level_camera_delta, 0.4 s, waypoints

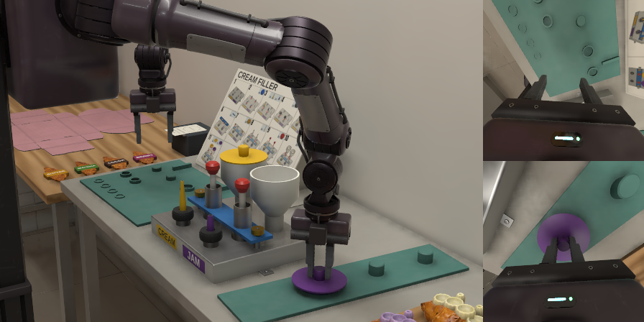R 151 721 1403, 0 100 0, 97 0 -25, 23. L -221 596 1887, 0 100 0, 99 0 11, 66. Base. Camera 1613, 0 33 94, 100 1 0

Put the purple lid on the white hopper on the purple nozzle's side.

R497366508500500500477 L500500500 B500500500
